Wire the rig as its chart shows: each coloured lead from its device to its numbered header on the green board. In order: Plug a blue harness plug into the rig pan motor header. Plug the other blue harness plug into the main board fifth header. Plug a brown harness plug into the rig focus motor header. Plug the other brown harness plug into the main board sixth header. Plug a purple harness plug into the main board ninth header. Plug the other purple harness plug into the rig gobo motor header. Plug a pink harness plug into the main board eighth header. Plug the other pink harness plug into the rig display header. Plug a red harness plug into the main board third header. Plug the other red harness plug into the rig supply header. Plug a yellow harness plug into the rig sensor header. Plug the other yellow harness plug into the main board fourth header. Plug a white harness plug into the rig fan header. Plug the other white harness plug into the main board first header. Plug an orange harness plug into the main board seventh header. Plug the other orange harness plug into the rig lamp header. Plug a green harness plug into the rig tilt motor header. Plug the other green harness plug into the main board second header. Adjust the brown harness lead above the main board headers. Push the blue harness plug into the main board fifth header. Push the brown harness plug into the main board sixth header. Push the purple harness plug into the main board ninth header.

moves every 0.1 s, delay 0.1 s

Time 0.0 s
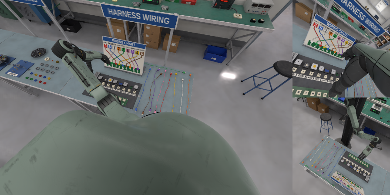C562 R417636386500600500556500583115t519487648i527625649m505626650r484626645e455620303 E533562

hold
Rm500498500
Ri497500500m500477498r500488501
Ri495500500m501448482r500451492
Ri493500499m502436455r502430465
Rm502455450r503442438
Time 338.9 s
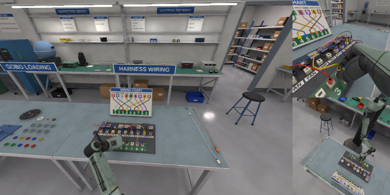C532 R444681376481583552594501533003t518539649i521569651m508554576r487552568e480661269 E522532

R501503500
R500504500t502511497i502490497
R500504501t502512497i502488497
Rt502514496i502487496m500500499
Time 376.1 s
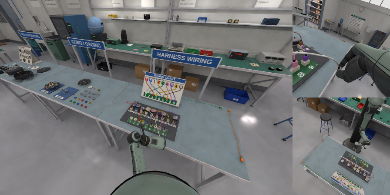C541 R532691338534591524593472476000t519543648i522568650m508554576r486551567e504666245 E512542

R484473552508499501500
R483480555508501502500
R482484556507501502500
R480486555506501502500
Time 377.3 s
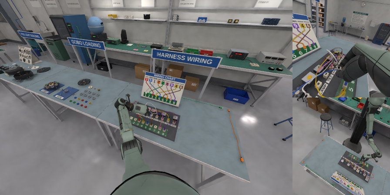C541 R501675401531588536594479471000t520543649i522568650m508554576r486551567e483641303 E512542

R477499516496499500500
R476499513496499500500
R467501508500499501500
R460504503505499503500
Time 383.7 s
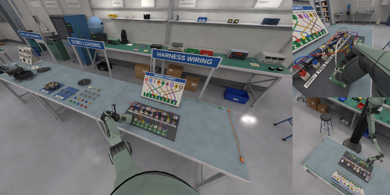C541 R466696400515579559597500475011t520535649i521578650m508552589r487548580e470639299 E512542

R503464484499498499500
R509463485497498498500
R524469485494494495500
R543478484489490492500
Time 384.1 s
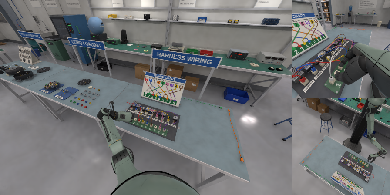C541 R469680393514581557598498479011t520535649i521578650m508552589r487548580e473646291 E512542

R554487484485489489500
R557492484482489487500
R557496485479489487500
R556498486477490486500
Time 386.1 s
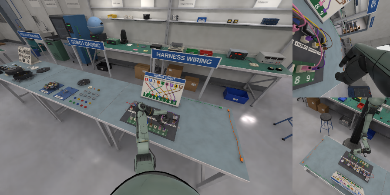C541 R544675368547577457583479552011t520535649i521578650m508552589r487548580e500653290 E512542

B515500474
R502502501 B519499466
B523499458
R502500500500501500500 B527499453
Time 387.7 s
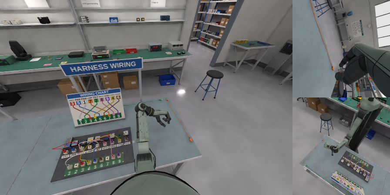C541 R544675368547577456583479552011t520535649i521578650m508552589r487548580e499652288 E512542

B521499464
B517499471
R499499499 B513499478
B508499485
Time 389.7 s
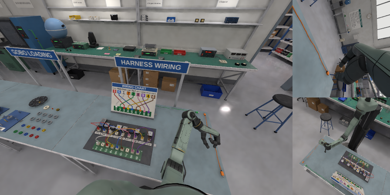C541 R615675322515577438598479497011t520535649i521578650m508552589r487548580e536652281 E545542

hold
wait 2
R508502491499502500500
R517504480499505501500
R527506468498509502500
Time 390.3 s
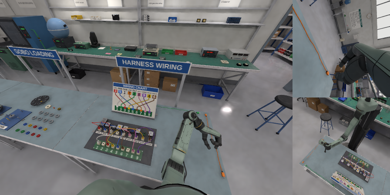C541 R617675319514577437598479496011t520535649i521578650m508552589r487548580e537652280 E546542

R533508461496511503500
R532516464492510505500
R527523471488508508500
R520526480488505509500
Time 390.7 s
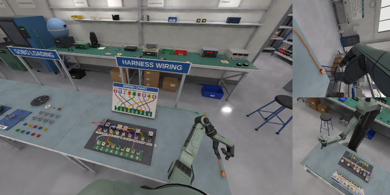C541 R629680304500572431597483483011t520535649i521578650m508552589r487548580e545650279 E546542

R513528488490503508500
R507527492493502506500
R503524496
R501519499
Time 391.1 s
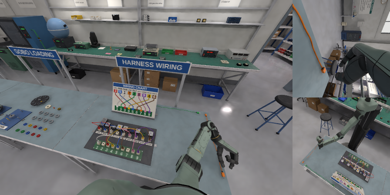C541 R634691297487559421597493478011t520535649i521578650m508552589r487548580e554643283 E546542

R500510500500499500500
hold
hold
R499500500501500500500
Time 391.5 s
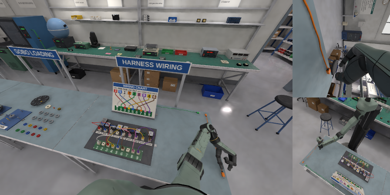C541 R635696296487559420597493478011t520535649i521578650m508552589r487548580e556642284 E546542

hold
R500500500
R500502498
R498509491501499500500
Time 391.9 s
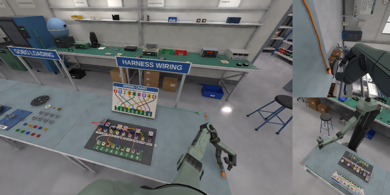C541 R635696296487559421597493478011t520535649i521578650m508552589r487548580e555643284 E546542

R497516486502499499500
R497520486502499499500
R498519490
R499517496
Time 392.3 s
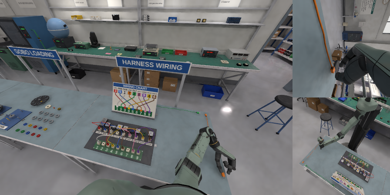C541 R634702292488561422598493479011t520535649i521578650m508552589r487548580e553647279 E546542

R499512500
hold
hold
hold
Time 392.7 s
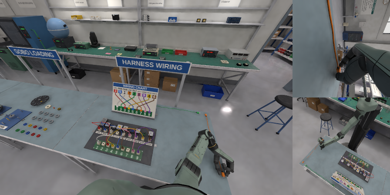C541 R633707291488561422598493480010t518536648i521578650m508552589r487548580e553646279 E546542

Rt501502501i500496500
Rt501504500i501494500
R500501499t501505500i501493500
Rt502506500i501493500
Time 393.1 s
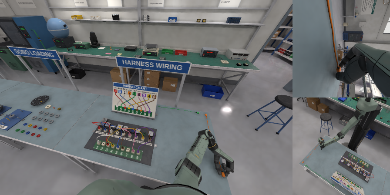C541 R633707291488561422598493480008t518537649i521574651m508552589r487548580e553647279 E546542

Rt502506500i501494500
Rt502505498i501495498
Rt502510497i501490496m500500497r500500497
Rt503516495i503484494m500500496r500500496
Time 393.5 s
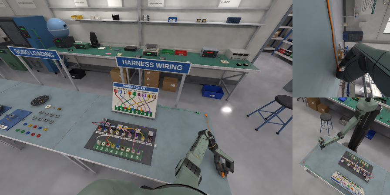C541 R633707291488561422598493480003t518539649i522570651m508552589r487548580e553647279 E546542

Rt503516495
Rt503515495i502486495m500500496r500500497
R500501501t503516495i502484494m500500496r500500497
Rm500500496r500500497
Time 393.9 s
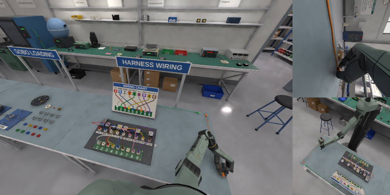C541 R633707291488561422598493480002t518540648i522570650m508552585r487548575e553647279 E546542

Rt503514496i503486495m500500496r500501497
Rt503516495i503484494m500500496r500501497
Rm500500496r500501497
Rm500501497r500501497
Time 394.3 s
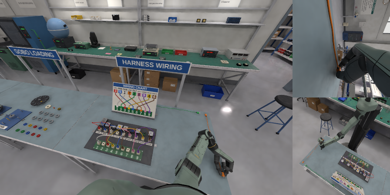C541 R633707291488561422598493480002t518540648i522570650m508552579r487549571e553647279 E546542

hold
hold
R500490501501500499500m500501499r500502499
R498480501503499498500
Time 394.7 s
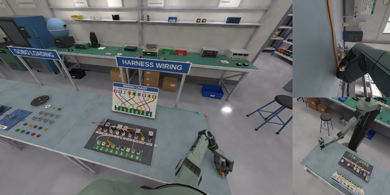C541 R633707291488561422598493480002t518540648i522569650m508553576r487550568e553647279 E546542

R492478502506499495500t502511497i501489496
R486481502509499492500t503513496i502487495
R482482503511499490500t503515496i502485495
R478482504511499489500
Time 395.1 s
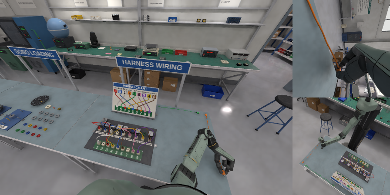C541 R630699292494569428597487480003t518540648i522570650m508554576r486552568e545653273 E546542

R475482506512498489500i502484495
R470482507513497490500t503516495
R466480507514497490500
R463479508515496490500
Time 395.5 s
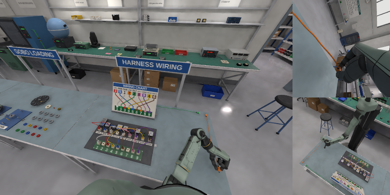C541 R620692295509581443595475480003t518540649i521569650m508554575r486552568e532660263 E546542

R458478510517495491500
R452478511518494491500
R447479512518492492500
R444480514518491494500
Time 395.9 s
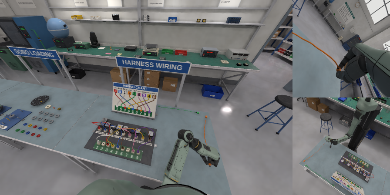C541 R602682301526591466592466480003t518540649i521569651m508554575r486552568e519665249 E546542

R443484515518490497500
R442489515516488499500
R442493516514487501500
R441497517513487502500
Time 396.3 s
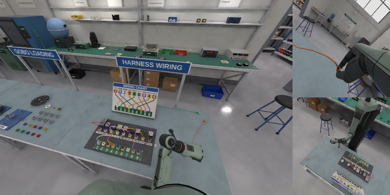C541 R578675308536593496592464486003t518540649i521569651m508554575r486552568e511666233 E546542

R441499517512487504500
R441500517511487505500
R442501517510487506500
R442501518510487506500
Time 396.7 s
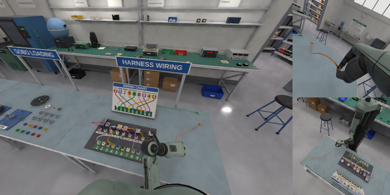C541 R552674317532593520595468498003t518540649i521569651m508554575r486552568e513665223 E546542

R442501518510488507500
R442501518510489508500
R442501518510491509500
R442501518509492509500
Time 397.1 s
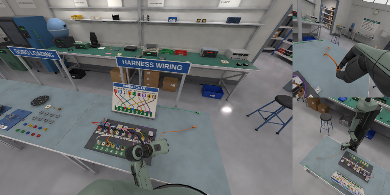C541 R526674326519590538596475511003t518540649i521569651m508554575r486552568e517665223 E546542

R443501518508493509500
R443501519508494510500
R442501519507495510500
R441501519506497510500
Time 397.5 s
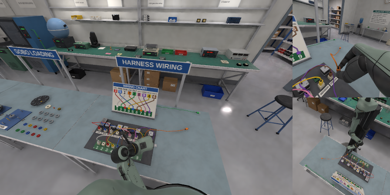C541 R500674334504586551597485517003t518540649i521569651m508554575r486552568e514666231 E546542

R441501519506498510500
R441500519506499509500
R444500518504500509500
R448500517503500508500t502515495
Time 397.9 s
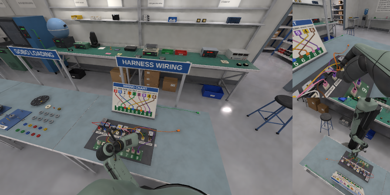C541 R474675343492580559598496519003t518540648i521569651m508554575r486552568e504666243 E546542

R459500513502500506500
R472500508502500504500
R486499504
R496499501
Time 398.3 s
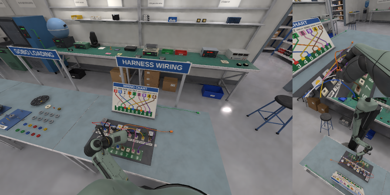C541 R456675349486577563598503518003t518540648i521569651m508554575r486552568e494663251 E546542

Rt502513496i502486495
Rt502508498i502491497
Rt501507499i501492498
Rm500500501r500499500
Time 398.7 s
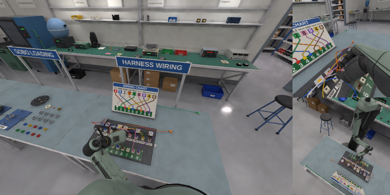C541 R455674349486577563598504518003t518540648i521569650m508554575r486552568e493663251 E546542

Rt501508498
B500500500
B496500495
B488500485
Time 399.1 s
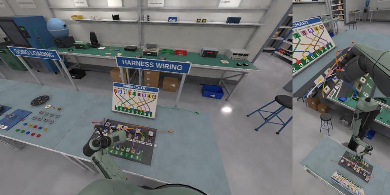C541 R455674349486577563598504518003t518540649i521570651m508554576r487551568e493663251 E546542

B479501471
R499499499500500500500 B471501456
R500499499 B464502445
B458503436
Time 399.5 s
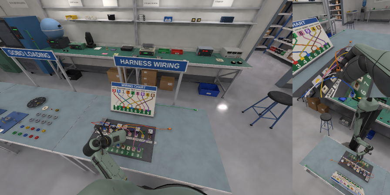C541 R455675349485577562598504518004t518540649i521570651m508554576r487551568e493663251 E546542

R501500500 B453504432
B450505430
B449505430
B449505433
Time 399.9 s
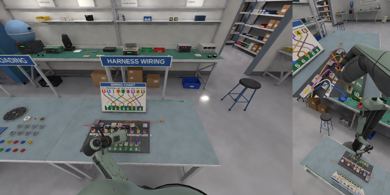C541 R455674349485577562598504518003t518540649i521570651m508554576r487551568e493663251 E546542

B451505437
B454505442
B460504451
B466504461
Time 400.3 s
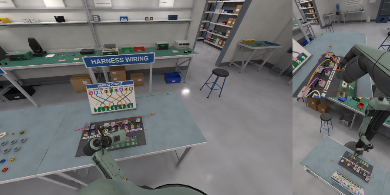C541 R455674350485577562598504518003t518540649i521570651m508554576r487551568e494663252 E546542

B473503470
R500500501 B482503482
B491502493
R500501501
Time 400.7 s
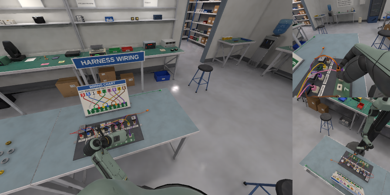C541 R456674350485577563598504518003t518540649i521570651m508554576r487551568e494663252 E546542

hold
hold
R500499499
hold
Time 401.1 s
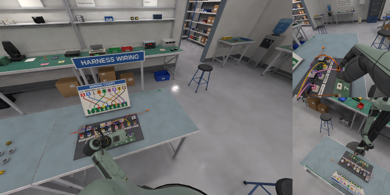C541 R455675349485577562598504518003t518540649i521570651m508554576r487551568e493663251 E546542

hold
hold
B500500500
hold
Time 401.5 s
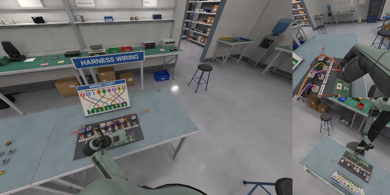C541 R455674349485577562598504518003t518540649i521570651m508554576r487551568e493663251 E546542

hold
R499509500
R499519500499500499500
R498526500498500498500
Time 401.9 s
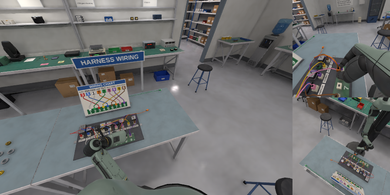C541 R455677349486577562598504518003t518540649i521570651m508554576r487551568e494663251 E546542

R497529500498499498500
R497525500498499498500i502490497r500500501
R499518500t502509498i502489496
R500509500t502511497i502487495r500501500
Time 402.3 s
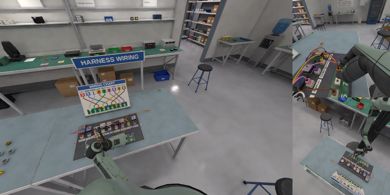C541 R454689349488579560598501518003t518540649i522570651m508554576r487551568e494664250 E546542

Rt502508498i501492497
hold
Ri501493498r500499500
R500500500
